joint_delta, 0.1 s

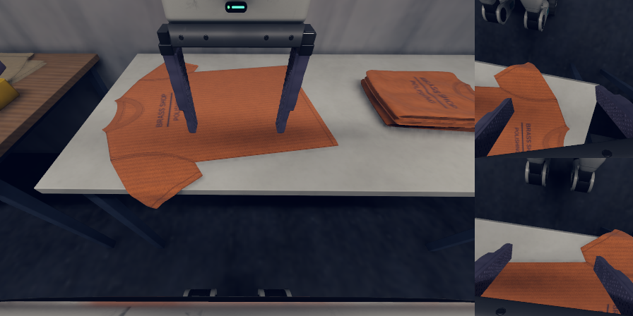R joints 119 13 -87 93 -61 97 -97, 373 2 212, 0 0 -100, 0 100 0, 128. L joints 5 131 26 103 -40 100 -134, 325 333 311, 5 -6 -100, -31 95 -7, 128. Torso joints 247. Base. Head 0 52. Camera 146 0 409, 62 0 -78, 0 -100 0

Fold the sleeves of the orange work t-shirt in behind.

L537476452490491498583500 B500500500 E500500
